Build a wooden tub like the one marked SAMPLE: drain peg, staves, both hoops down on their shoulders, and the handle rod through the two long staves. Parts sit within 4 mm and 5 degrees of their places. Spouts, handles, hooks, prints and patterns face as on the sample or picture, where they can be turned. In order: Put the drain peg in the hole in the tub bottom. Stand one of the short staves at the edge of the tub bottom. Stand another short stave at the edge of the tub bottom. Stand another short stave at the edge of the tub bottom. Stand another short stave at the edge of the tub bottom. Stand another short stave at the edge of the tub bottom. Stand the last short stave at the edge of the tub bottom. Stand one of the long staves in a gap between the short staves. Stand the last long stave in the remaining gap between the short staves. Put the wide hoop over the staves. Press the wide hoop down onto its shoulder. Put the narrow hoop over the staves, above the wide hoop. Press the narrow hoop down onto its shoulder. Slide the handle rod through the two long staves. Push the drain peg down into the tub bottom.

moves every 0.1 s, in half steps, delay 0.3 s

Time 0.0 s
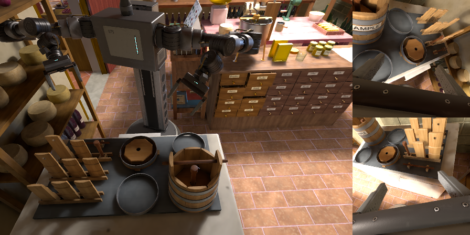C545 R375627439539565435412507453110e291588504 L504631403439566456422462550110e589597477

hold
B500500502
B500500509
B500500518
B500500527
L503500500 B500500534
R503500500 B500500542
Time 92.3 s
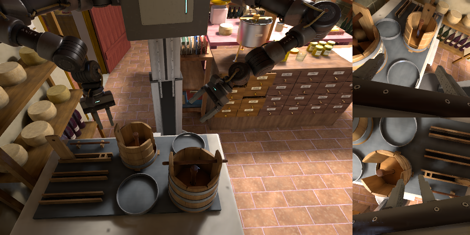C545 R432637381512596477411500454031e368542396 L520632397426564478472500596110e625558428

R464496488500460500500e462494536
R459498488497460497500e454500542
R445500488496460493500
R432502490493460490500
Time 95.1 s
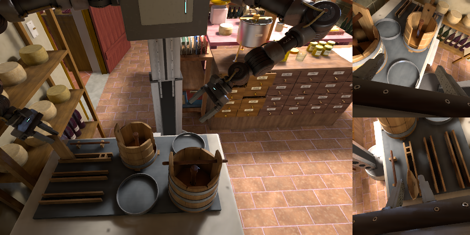C545 R376651379557582502503500400031e343547426 L519632396426564478472500596110e625558428

hold
hold
hold
hold
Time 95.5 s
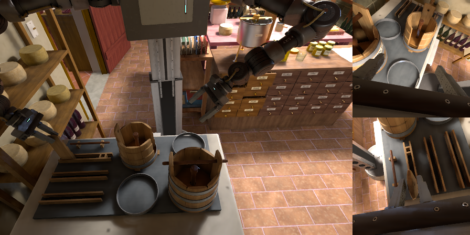C545 R376651379557582502503500400012e343547426 L519632397426564478472500596110e625558428

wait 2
R500476500
R504448499
R520422491
R538408484
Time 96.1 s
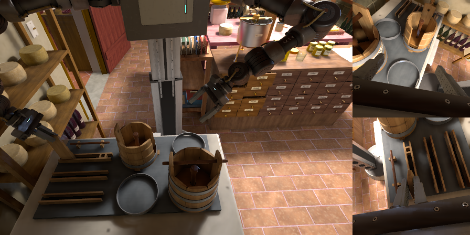C545 R376651379557582502503500400012e343547426 L519632397426564478472500596110e625558428

R559408471
R574414464
R586424461501502499500
R591430463500506500500
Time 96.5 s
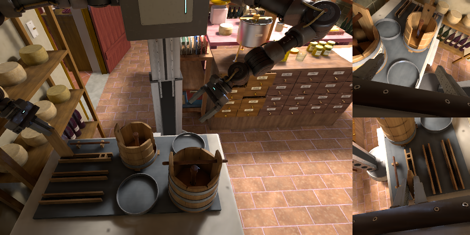C545 R380637378557582501502500400012e341542430 L519632397426564478472500596110e625558428

R600440472499514499500
R607448481499520499500
R613458490500526497500e512486481
R614468494500530500500e515490473
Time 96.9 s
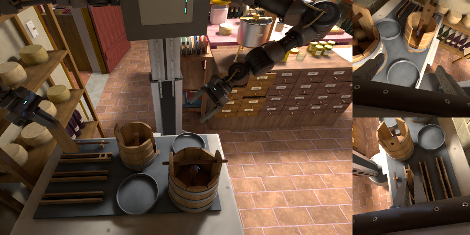C545 R396621370557582501501501400012e342538427 L519632396426564478472500596110e625559428

R617474497500534500500e524496464
R619480501501536499500e528494454
R617484505500538497500
R616488510499540499500
